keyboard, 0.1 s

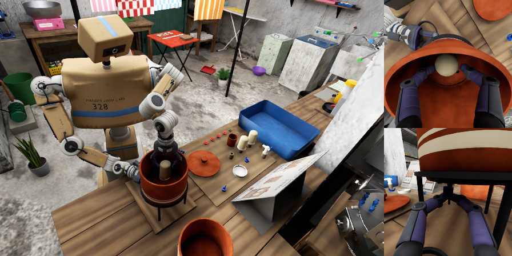R -71 815 555, 90 -17 -41, -41 2 -91, 0, tips 0 -6 145, 0 7 146. L -51 684 546, 0 100 0, 100 0 -2, 50, tips 0 33 146, 0 -33 147. Base. Camera 907, 6 65 76, 100 -9 0

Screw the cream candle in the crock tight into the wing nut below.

R> r1 L> x1
